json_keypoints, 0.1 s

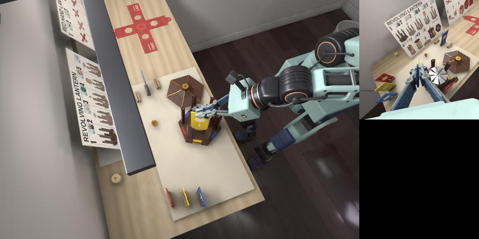R 538 41 281, 61 -34 -71, -49 -87 0, 2. Base. Camera 692 307 893, -12 -40 -91, -94 34 -3
{"arm": {"points": [463.8, 82.6, 366.2, 542.9, 50.7, 281.1, 532.2, 31.8, 281.0]}, "base": [0.0, 0.0, 0.000]}

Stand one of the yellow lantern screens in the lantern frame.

{"arm": {"points": [463.1, 83.1, 347.9, 542.1, 50.4, 263.2, 532.3, 33.0, 263.1]}, "base": [0.1, 0.0, 0.000]}
